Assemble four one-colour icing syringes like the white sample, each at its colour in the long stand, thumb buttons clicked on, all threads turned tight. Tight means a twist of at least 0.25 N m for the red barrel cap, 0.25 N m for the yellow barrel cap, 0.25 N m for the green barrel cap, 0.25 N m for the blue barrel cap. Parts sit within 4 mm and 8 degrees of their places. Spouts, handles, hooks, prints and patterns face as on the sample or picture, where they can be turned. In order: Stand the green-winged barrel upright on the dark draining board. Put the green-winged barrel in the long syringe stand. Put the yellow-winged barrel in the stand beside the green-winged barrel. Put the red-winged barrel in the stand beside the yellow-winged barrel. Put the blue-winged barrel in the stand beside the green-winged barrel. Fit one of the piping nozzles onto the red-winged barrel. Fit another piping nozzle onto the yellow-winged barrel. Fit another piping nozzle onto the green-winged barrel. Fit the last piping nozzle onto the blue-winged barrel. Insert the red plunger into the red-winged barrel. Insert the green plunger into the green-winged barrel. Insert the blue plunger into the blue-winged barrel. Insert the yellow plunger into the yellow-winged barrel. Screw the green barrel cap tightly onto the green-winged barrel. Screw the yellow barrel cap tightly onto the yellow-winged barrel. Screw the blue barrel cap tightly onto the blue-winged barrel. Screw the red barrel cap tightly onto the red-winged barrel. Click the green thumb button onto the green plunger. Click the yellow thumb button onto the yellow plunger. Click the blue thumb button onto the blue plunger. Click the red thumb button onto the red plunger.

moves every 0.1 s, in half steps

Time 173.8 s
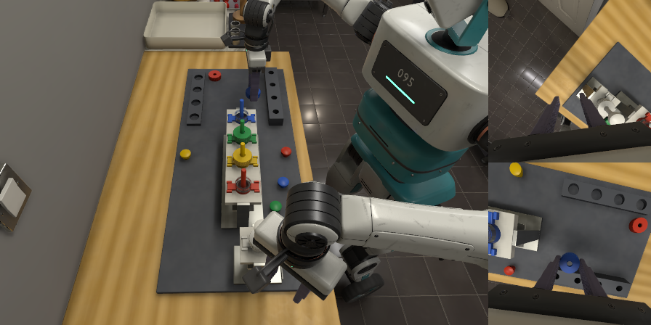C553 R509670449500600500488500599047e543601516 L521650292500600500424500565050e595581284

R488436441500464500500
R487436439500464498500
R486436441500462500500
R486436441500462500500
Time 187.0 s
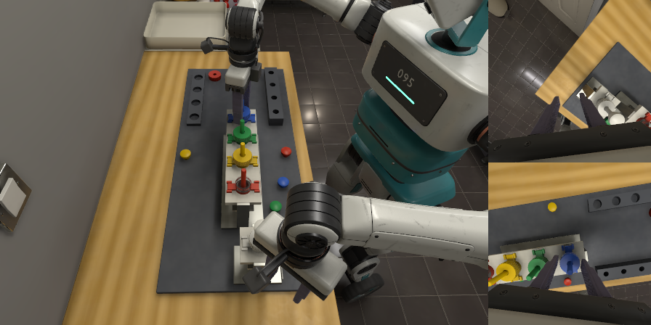C553 R500657411500600500518500598057e520591483 L521650292500600500424500565050e595581284

R500502500500396500500
R500500500500396500500
R500500500500396500500
R500500500500404500500e498504498
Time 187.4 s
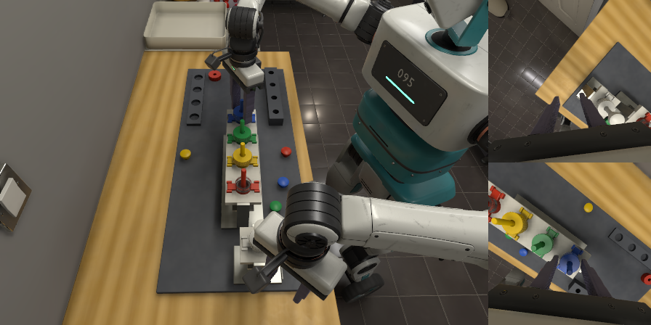C553 R500657411500600500443500582057e520594483 L521650292500600500424500565050e595581284

R500500500500420500500
R500500500500444500500
R500502500500474500500
R500500500
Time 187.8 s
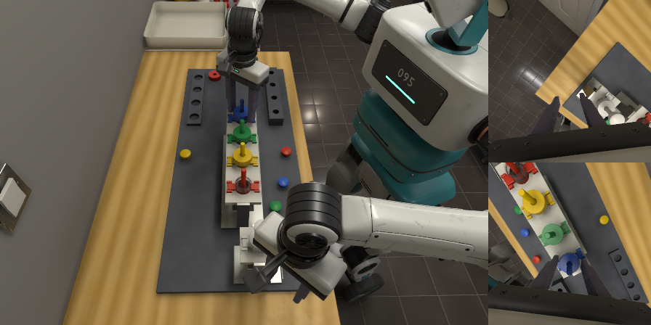C553 R500657411500600500419500559057e520594483 L521650292500600500424500565050e595581284

hold
R500498500500500500485
hold
hold
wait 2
